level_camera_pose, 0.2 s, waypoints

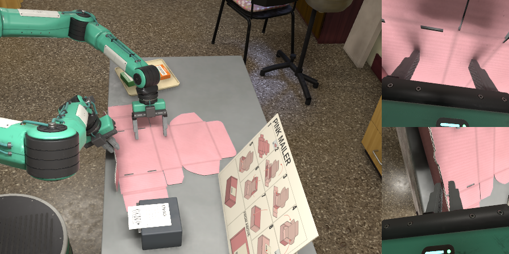R -200 965 990, 42 88 23, 87 -46 19, 12. L -91 1029 1129, 8 93 -35, 97 0 23, 90. Base. Camera 1847, 3 66 75, 100 -5 0
R450741497542588523587454519012 L477757532508593465597500523090 B500500500

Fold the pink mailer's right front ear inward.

R443740487536590523588459522007 L477758532508593465597500522090
